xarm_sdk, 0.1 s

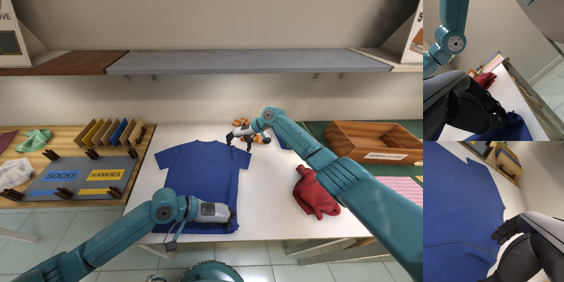R 613 -141 831, -1 -1 -100, 41 91 -2, 79, tips 15 0 124, 21 94 126, 4 94 125. L 288 -56 822, 0 -41 -91, -4 91 -41, 0, tips 14 -40 125, 23 -51 126, 3 -51 126. Base. Head -1 46. Camera 158 -2 1340, 70 -1 -72, -2 -100 0
right.set_servo_cartesian([612.8, -140.8, 830.9, -179.1, -0.2, 155.9])
right.set_gripper_position(701)
right.move_thumb(15.1, -0.1, 124.3)
right.move_index(20.9, 94.1, 125.7)
right.move_middle(4.4, 94.2, 124.9)
left.set_servo_cartesian([287.6, -55.6, 822.0, -155.7, -1.2, -177.8])
left.set_gripper_position(0)
left.move_thumb(14.4, -40.0, 124.9)
left.move_index(22.7, -51.4, 126.0)
left.move_middle(3.2, -50.9, 126.0)
base.move(0.0, 0.0, 0.0)
head.move(-1.0, 45.9)

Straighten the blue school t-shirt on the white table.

right.set_servo_cartesian([612.2, -143.1, 830.0, -179.1, -0.2, 155.9])
right.set_gripper_position(705)
right.move_thumb(14.9, -0.3, 124.2)
right.move_index(20.8, 94.1, 125.6)
left.set_servo_cartesian([288.0, -54.6, 822.8, -155.9, -1.1, -177.8])
left.move_thumb(18.9, -72.4, 108.8)
left.move_index(17.9, -27.8, 114.0)
left.move_middle(4.9, -39.5, 119.1)
